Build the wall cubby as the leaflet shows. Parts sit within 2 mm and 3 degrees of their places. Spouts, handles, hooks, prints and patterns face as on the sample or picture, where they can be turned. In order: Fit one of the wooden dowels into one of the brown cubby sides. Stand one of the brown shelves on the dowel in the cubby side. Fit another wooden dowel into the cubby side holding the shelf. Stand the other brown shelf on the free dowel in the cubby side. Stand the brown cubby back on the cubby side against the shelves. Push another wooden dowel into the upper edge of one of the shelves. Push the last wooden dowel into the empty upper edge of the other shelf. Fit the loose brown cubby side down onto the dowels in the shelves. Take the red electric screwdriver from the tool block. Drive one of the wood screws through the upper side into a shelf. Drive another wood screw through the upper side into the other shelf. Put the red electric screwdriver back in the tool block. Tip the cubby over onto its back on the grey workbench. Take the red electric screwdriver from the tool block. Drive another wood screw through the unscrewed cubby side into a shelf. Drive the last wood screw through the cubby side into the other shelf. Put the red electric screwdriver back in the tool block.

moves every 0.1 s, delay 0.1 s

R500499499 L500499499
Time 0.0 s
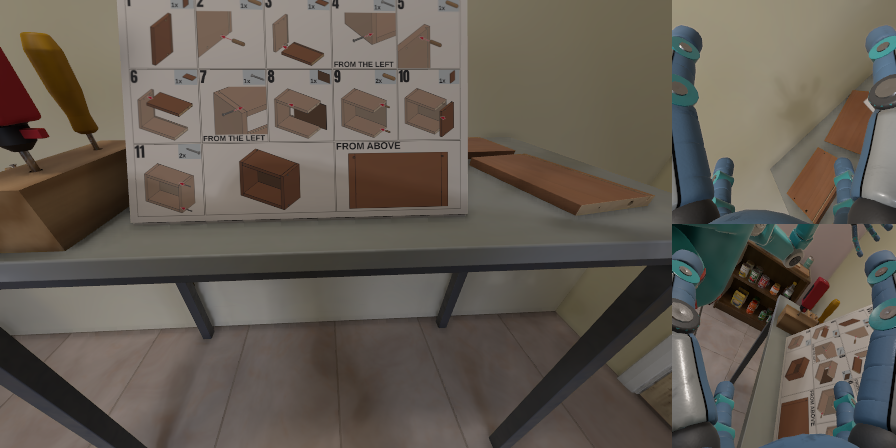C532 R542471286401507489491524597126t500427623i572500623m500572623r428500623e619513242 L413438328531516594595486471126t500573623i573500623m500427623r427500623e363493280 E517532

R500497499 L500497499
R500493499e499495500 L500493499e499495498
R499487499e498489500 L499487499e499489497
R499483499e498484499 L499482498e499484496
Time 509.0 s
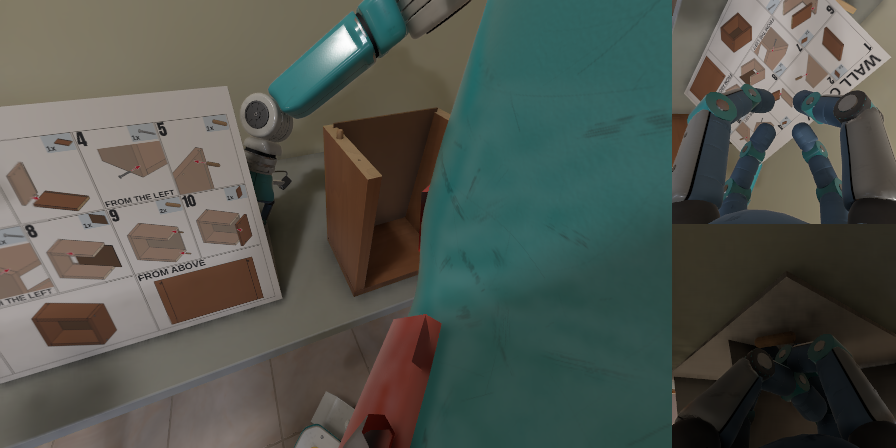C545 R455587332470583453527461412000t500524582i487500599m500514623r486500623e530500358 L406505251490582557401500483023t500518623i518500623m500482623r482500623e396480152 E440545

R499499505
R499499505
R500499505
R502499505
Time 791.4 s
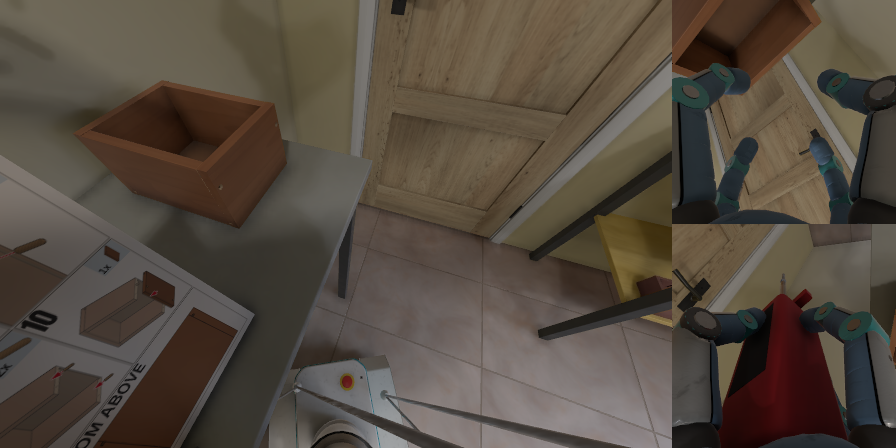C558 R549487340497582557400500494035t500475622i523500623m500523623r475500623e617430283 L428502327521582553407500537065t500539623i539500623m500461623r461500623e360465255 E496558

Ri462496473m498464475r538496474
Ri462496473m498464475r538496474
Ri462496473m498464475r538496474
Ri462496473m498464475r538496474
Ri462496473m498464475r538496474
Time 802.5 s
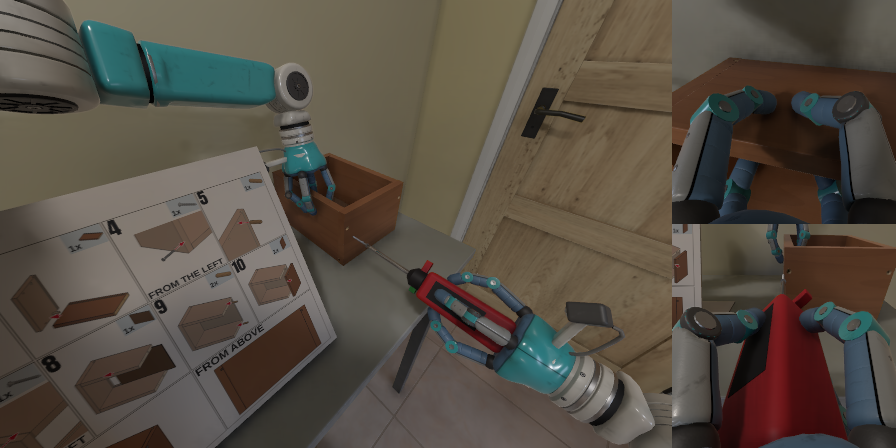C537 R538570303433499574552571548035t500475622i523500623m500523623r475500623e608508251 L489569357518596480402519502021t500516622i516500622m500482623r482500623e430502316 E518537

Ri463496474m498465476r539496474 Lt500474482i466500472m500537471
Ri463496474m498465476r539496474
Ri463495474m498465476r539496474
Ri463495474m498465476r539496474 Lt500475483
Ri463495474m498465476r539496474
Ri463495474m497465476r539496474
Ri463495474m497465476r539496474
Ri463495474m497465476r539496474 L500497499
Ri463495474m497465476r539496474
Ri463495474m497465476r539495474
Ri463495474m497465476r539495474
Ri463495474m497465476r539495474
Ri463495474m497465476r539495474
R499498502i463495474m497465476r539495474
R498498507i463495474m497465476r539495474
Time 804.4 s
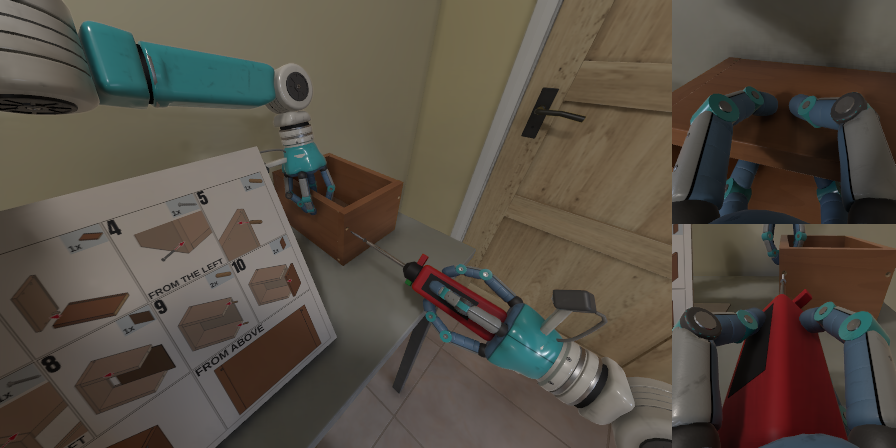C537 R538570307432499574552571549035t500475622i523500623m500523623r475500623e607508253 L489569357518596481402519502019t500515622i515500622m500482623r482500622e430502316 E518537

Ri463495474m497465476r539495474
Ri463495474m497465476r539495474
R499498499i463495474m497465476r539495474
R497498502i463495474m497465476r539495474
R495498505i463495474m497465476r539495474
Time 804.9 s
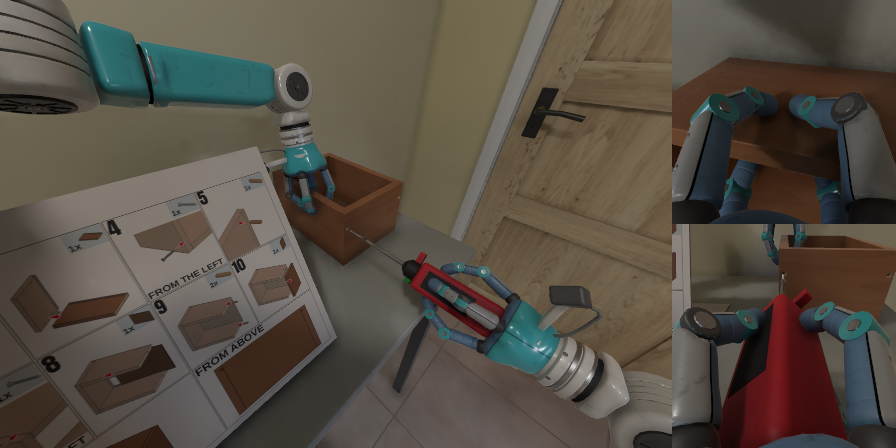C537 R537570308432499574552571548035t500475622i523500623m500523623r475500623e606508253 L489569357518596481402519502019t500515622i515500622m500482623r482500622e430502316 E518537

R494498506i463495474m497465476r539495474
R493498506i463495474m497465476r539495474
R493497506i463495474m497465476r539495474
R493497506i463495474m497465476r539495474
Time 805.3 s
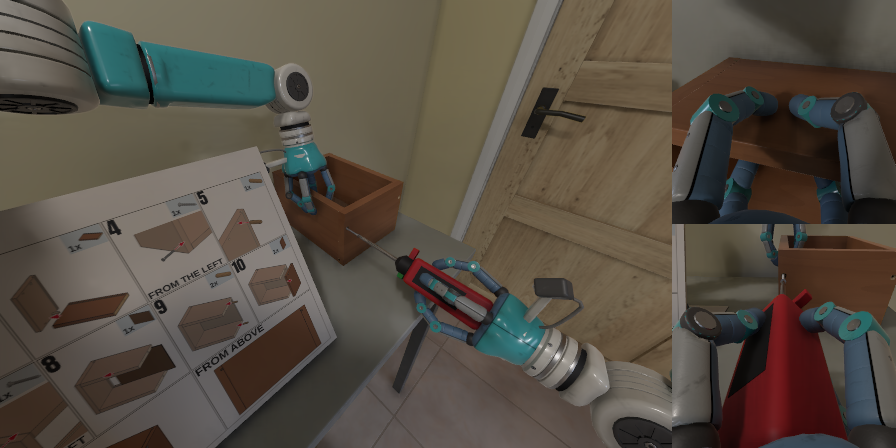C537 R534570311432499574552571548035t500475622i523500623m500523623r475500623e604509255 L489569357518596481402519502019t500515622i515500622m500482623r482500622e430502316 E518537

Ri463495474m497465476r539495474 Li466499472m499537471r537499472
R498498500i463495474m497465476r539495474 Li466499472m499537471r537499472
Ri463495474m497465476r539495474 Li466499472m499537471r537499472
Ri463495474m497465476r539495474 Li466499472m499537471r537499472
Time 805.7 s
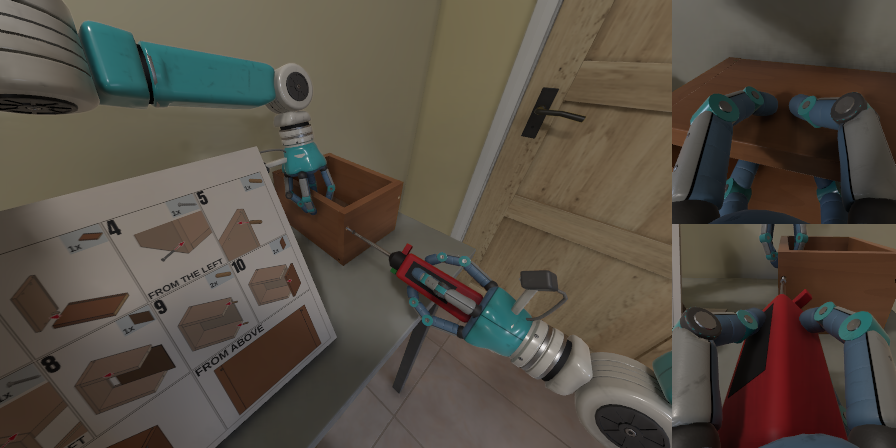C537 R533570312432499574552571548035t500475622i523500623m500523623r475500623e603509255 L489569357518596481402519502019t500515622i515500622m500482623r482500623e430502316 E518537

Ri463495474m497465476r539495474 Li466499472m499537470r537499471
R500498499i463495474m497465476r539495474 Li466499472m499537470r537499471
Ri463495474m497465476r539495474 Lt500476483i466499472m499537470r537499471
R498498501i463495474m497465476r539495474 L501497497i466499472m499537471r537499472e498496501
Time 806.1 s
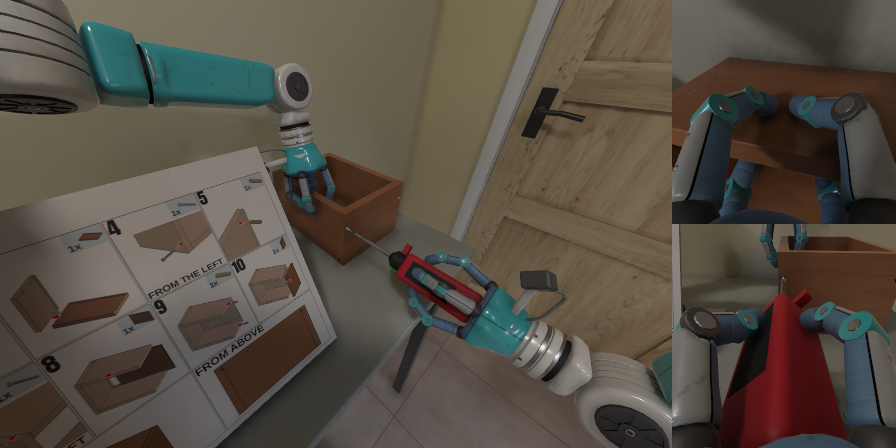C537 R533570312432499574552571548035t500475622i523500623m500523623r475500623e603509255 L489569357518596481402519502019t500515622i515500622m500482623r482500623e430502316 E518537

R497498502i463495474m497465476r539495474 L504497495500500499500i466499472m499537471r537499472
R495497504t500527484i463495474m497465476r539495474 L506497492i466499472m498537471r537499472
R494497505t500527485i463495475m497465477r539495474 L508497490500500499500i466499472m498537471r537499471
R493496505i463495475m497465477r539495474 L509497490i466499472m498537471r537499471
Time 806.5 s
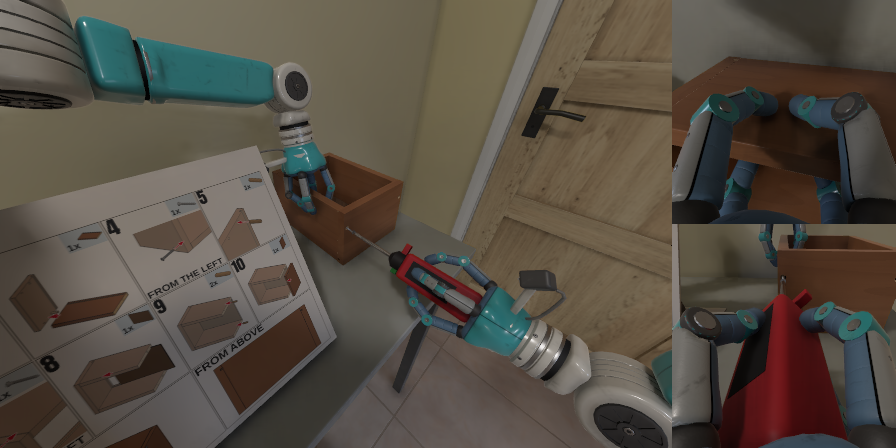C537 R533571312432499574552571548035t500475622i523500623m500523623r475500623e603509255 L489569357518597482402518501019t500514622i515500622m500482623r482500623e428501316 E518537

Ri462500474m500463474r538500475 L509497490t500475482
hold
hold
hold
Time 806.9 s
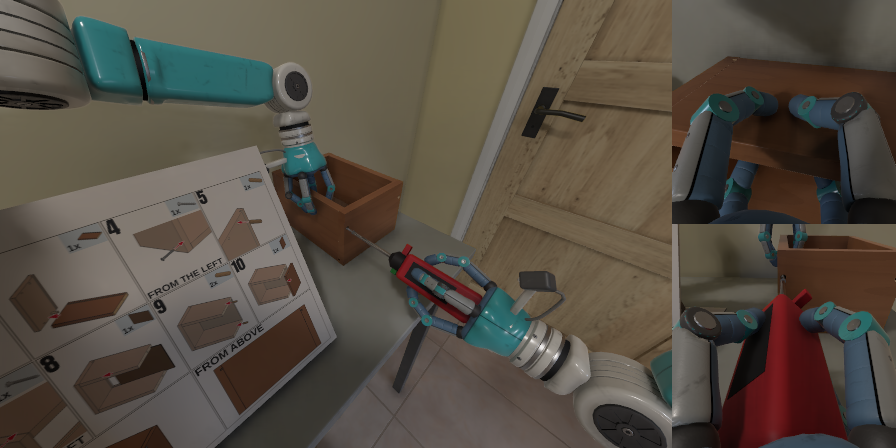C537 R533571312432499574552570549035t500475622i523500623m500523623r475500623e603509255 L489569356518597483402518501019t500514622i515500622m500482623r482500623e428501316 E518537

R491495507 L510497490
R490495508 L512497488
R489494509 L514497487499502498500
R488493509 L515497485
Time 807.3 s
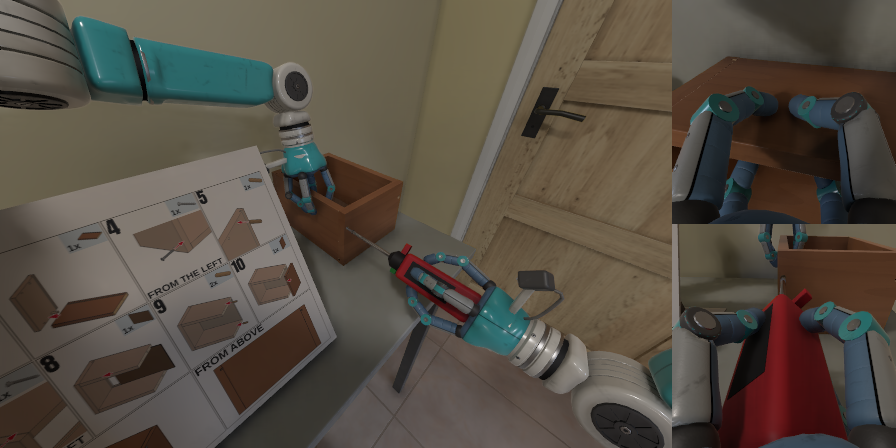C537 R533571312432499574552570549035t500475622i523500623m500523623r475500623e603510255 L489569356518597483402518501019t500514622i515500622m500482623r482500623e428501316 E518537

R488493509 L516497485
hold
R488494509
hold
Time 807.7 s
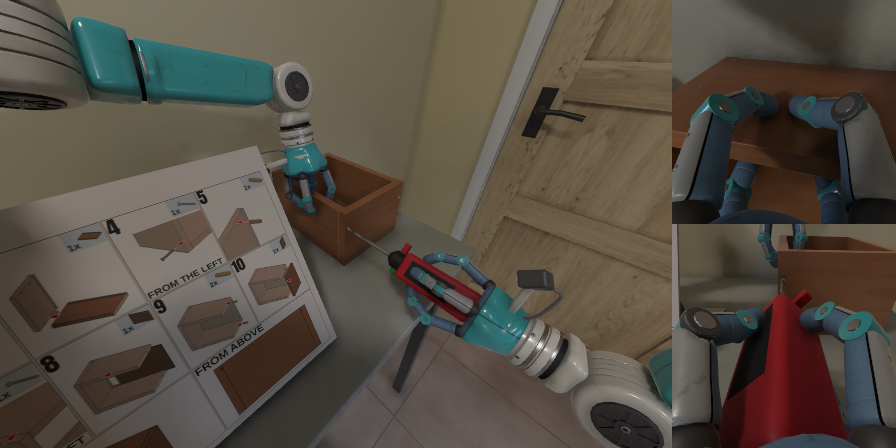C537 R533570312432499574552570549035t500475622i523500623m500523623r475500623e603509255 L489569356517597484402518501019t500514622i515500622m500482623r482500623e428501316 E518537

hold
hold
R487494510 L515497487
R486493511
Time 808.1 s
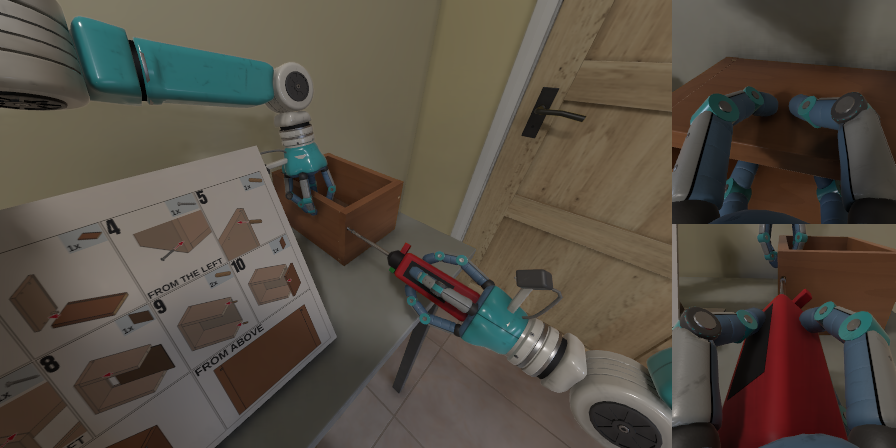C537 R533570313432499574552570549035t500475622i523500623m500523623r475500623e602510255 L489569356517597484402518501019t500514622i515500622m500482623r482500623e428501316 E518537

L516497487
L516497487
hold
hold
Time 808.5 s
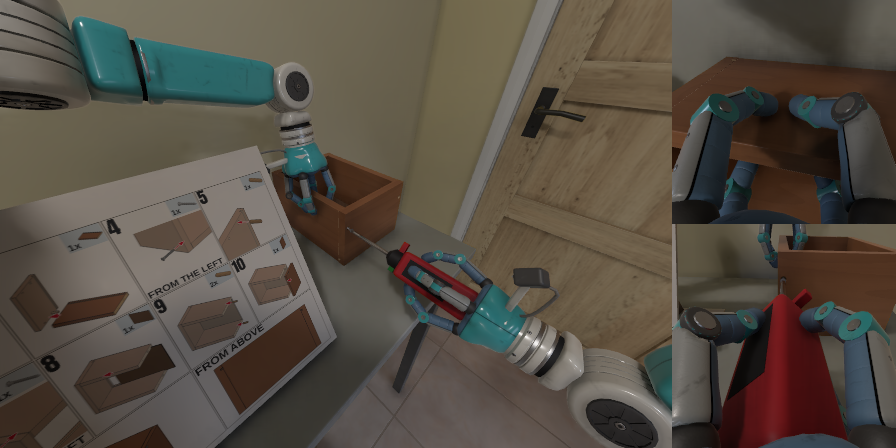C537 R532570313433499574552570549035t500475622i523500623m500523623r475500623e602510255 L489569356517597483402518501019t500514622i515500622m500482623r482500623e428501316 E518537

hold
hold
R488494509
hold
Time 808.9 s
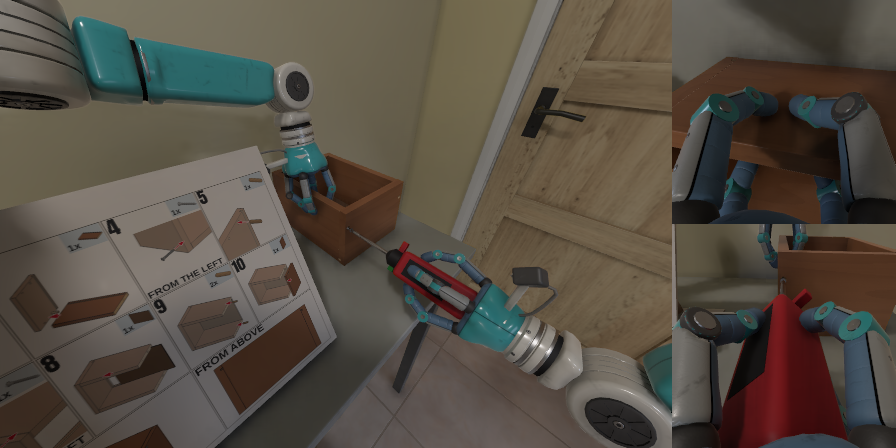C537 R532570313433499574552570549035t500475622i523500623m500523623r475500623e602510256 L489569356517597483402518501019t500515622i515500622m500482623r482500623e428501316 E518537

hold
hold
R487494510
R486494511
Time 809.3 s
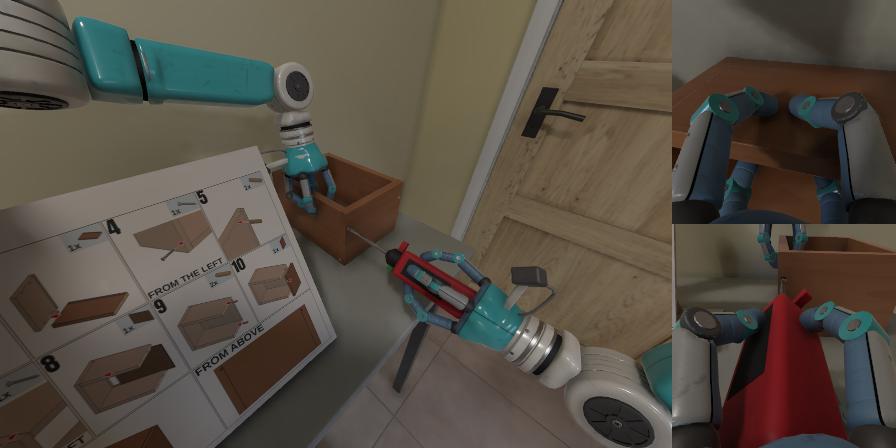C537 R532570313433499574552570549035t500475622i523500623m500523623r475500622e602510256 L489569356517597483402518501019t500515622i515500622m500482623r482500623e428501316 E518537

L515497487
hold
hold
hold
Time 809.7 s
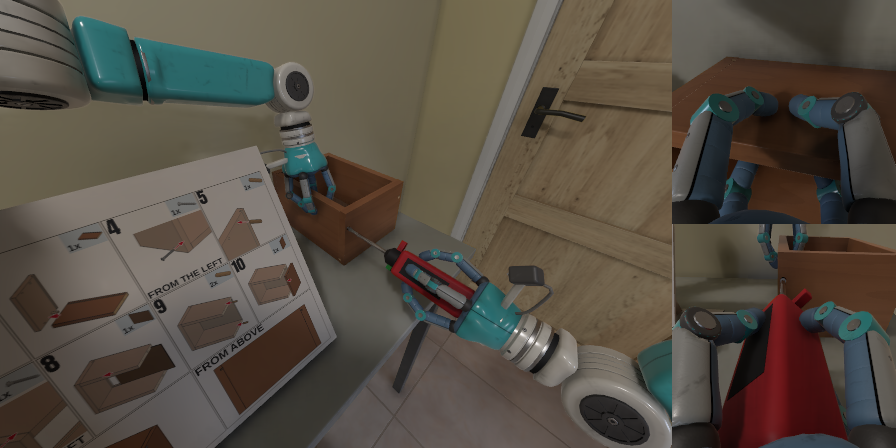C537 R532570314433499574552570549035t500475622i523500623m500523623r475500622e601510256 L489569356517597483402518501019t500514622i515500622m500482623r482500623e428501316 E518537

hold
hold
hold
hold
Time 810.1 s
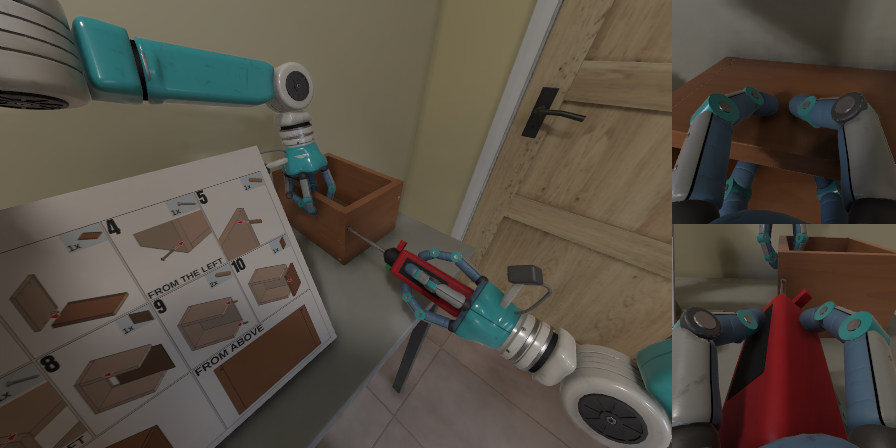C537 R531570314433499574552570549035t500475622i523500623m500523623r475500623e601510256 L489569356517597483402518501019t500514622i515500622m500482623r482500623e428501316 E518537

R487494509
R486494510
R486493510
hold
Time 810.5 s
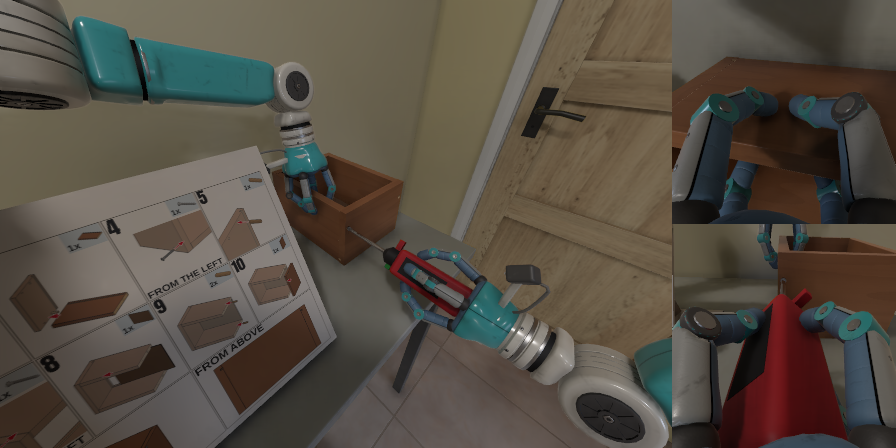C537 R531570314433499574553570549035t500475622i523500623m500523623r475500622e601510256 L489569356517597484402518501019t500514622i515500622m500482623r482500623e428501316 E518537

L516497486
hold
hold
hold
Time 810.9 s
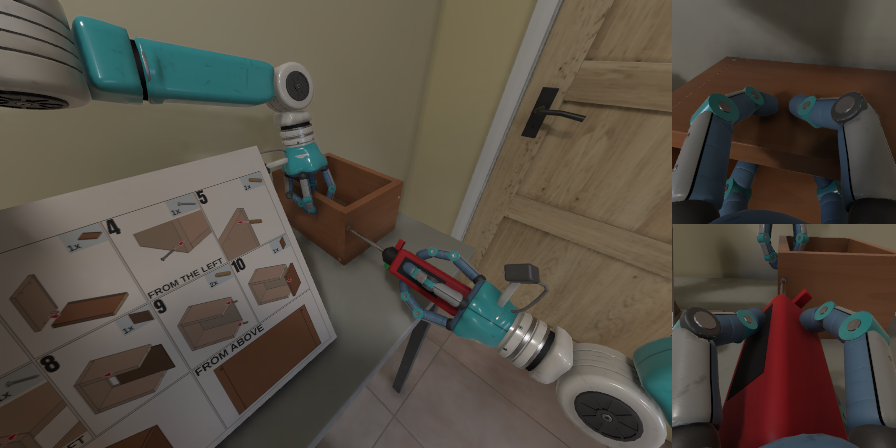C537 R531570314433499574553569549035t500475622i523500623m500523623r475500622e601510256 L489569356517597483402518501019t500514622i515500622m500482623r482500623e428501316 E518537

hold
R488494509 L515497487
R487494509 L514497487
R487494509
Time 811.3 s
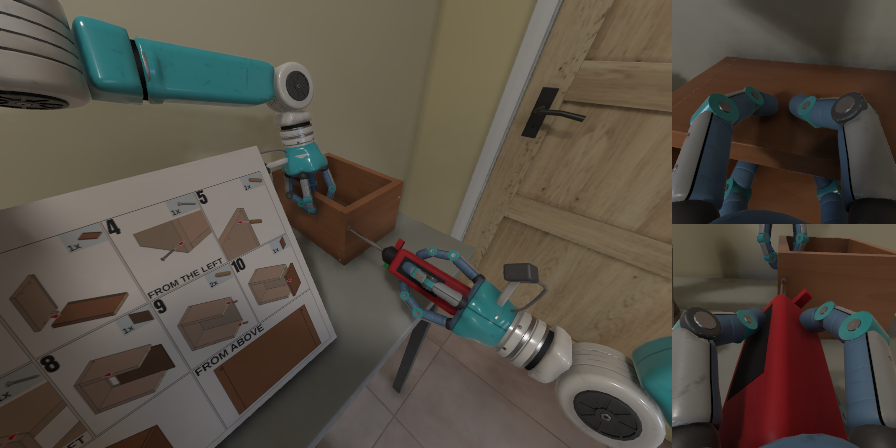C537 R531570315433499574553569549035t500475622i524500623m500523623r475500622e601510256 L489569356517597483402518501019t500514622i515500622m500482623r482500623e428501316 E518537

L514498487
R488494509
hold
hold
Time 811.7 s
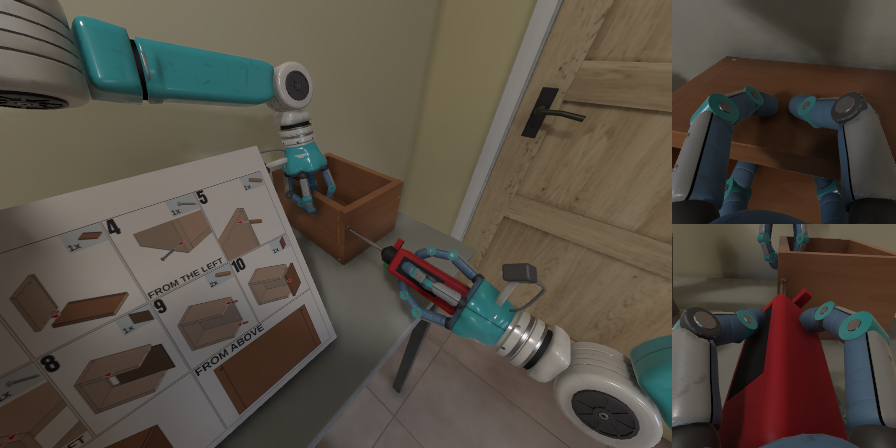C537 R531570315433499574553569550035t500475622i524500623m500523623r475500622e601510256 L489569356517597483402518501019t500514622i515500622m500482623r482500623e428501316 E518537

L514498487
L514498488
hold
hold
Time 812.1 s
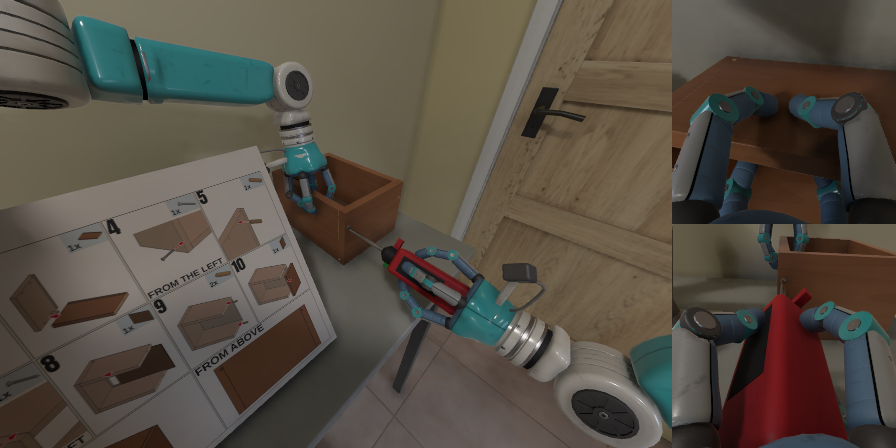C537 R531570315433499574553569550035t500475622i523500623m500523623r475500622e601510256 L489569357517597483402518501019t500514622i515500622m500482623r482500623e428501316 E518537

hold
R491495506 L510498491
R494496504 L507498494498502498500
R496497501 L503498497498501499500
R499497499e498498503 L500497499
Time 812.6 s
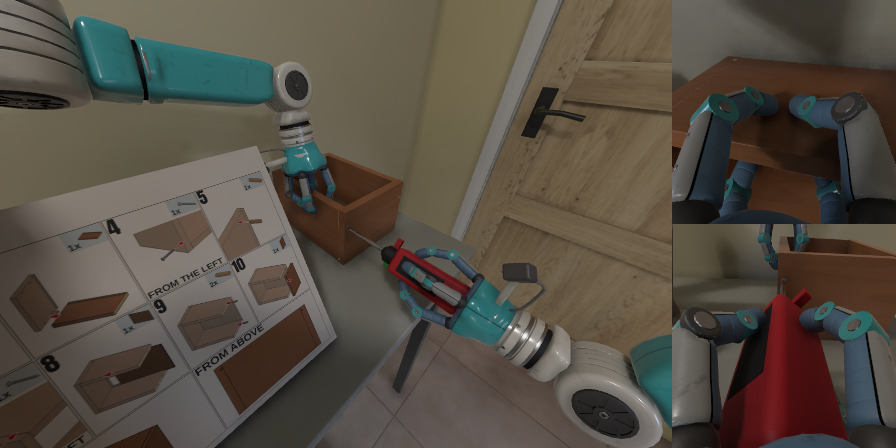C537 R531570315432499574552569549035t500475622i523500623m500523623r475500623e601510256 L489569357518597482402519502019t500515622i515500622m500482623r482500623e429501316 E518537

L500497499
R499498499
L500497499
hold
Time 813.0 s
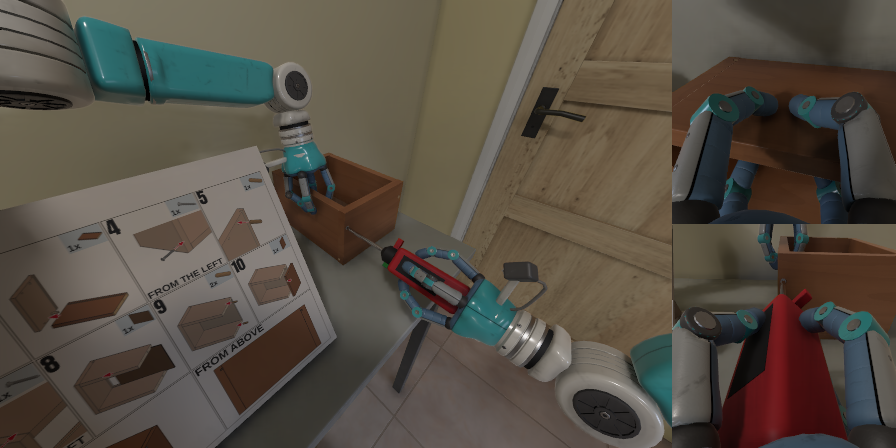C537 R531570315432499574552570549035t500475622i523500623m500523623r475500623e600510257 L489569357518596481402519502019t500515622i515500622m500482623r482500622e429501316 E518537

hold
hold
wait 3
R501498496
R504498493
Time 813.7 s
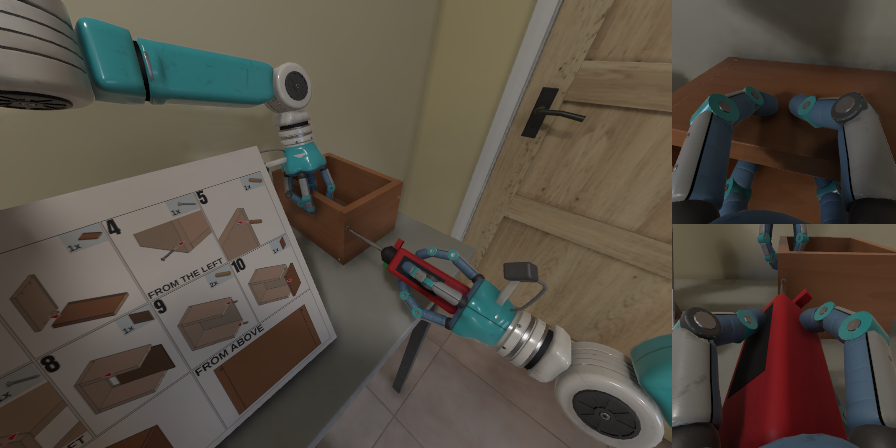C537 R531570314433499574552571548035t500475622i523500623m500523623r475500623e601510256 L489569357519596481402519502019t500515622i515500622m500482623r482500622e429501316 E518537

R506498492
R506497493
hold
hold
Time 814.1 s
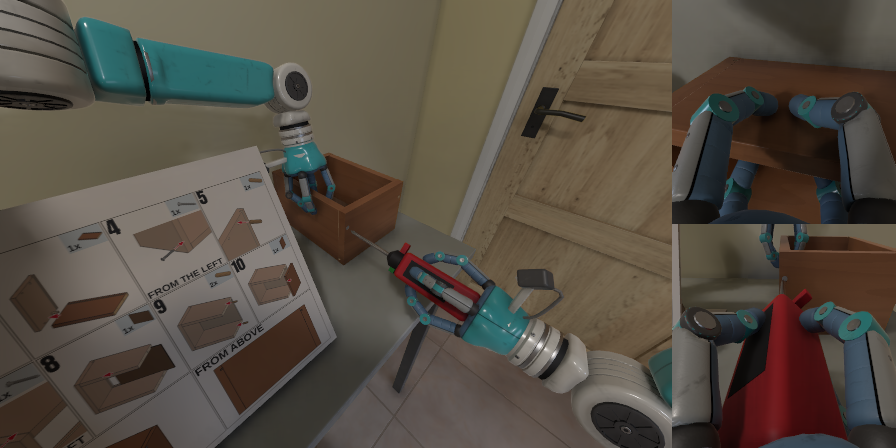C537 R533570312432499574552571548035t500475622i523500623m500523623r475500623e603509255 L489569357519596481402519502019t500515622i515500622m500482623r482500622e429501316 E518537

R500498499
hold
Lt500480488i472500481m500530480r529500481
Lt500493497i489500495m500511495r511500495
Lt500501500i501500500m500499500r499500500
Lt500502500i502500500m500498500r498500500
Lt500503500i503500500m500497500r497500500
Lt500503499i504500499m500496499r497500499
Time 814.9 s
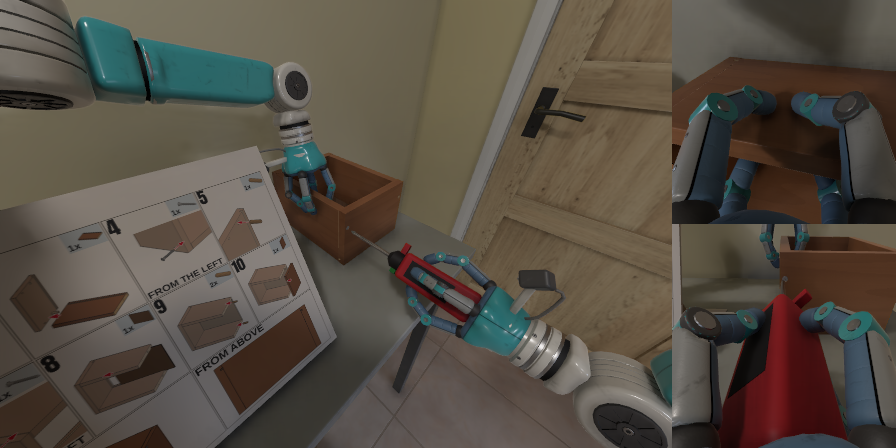C537 R533570312432499574552571548035t500475622i523500623m500523623r475500623e603509255 L489569357519596481402519502025t500518623i518500623m500479623r479500623e429501316 E518537

Lt500512500i512500500m500489500r489500500
Lt500513500i514500500m500490500r491500500
Lt500509500i509500500m500494500r494500500
L499500498t500503500i504500500r498500500
